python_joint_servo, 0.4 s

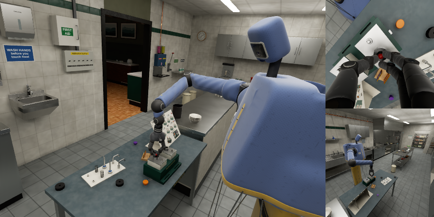R joints 90 44 -111 121 -72 -11 133, 600 -218 176, 0 0 -100, 85 52 0, 3, tips 0 -14 176, 15 16 178, -15 7 175. Torso joints 907. Base. Camera 250 842 921, 28 -90 -34, -94 -32 8
arm.servo_j([1.564, 0.773, -1.941, 2.107, -1.254, -0.197, 2.330])
arm.gripper.move(0.003)
arm.move_thumb(0.000, -0.014, 0.176)
arm.move_index(0.015, 0.016, 0.178)
arm.move_middle(-0.015, 0.007, 0.175)
torso.move(0.907)
base.move(0.000, 0.000, 0.000)

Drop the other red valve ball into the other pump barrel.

arm.gripper.move(0.018)
arm.move_thumb(0.000, -0.021, 0.176)
arm.move_index(0.015, 0.021, 0.178)
arm.move_middle(-0.015, 0.018, 0.177)
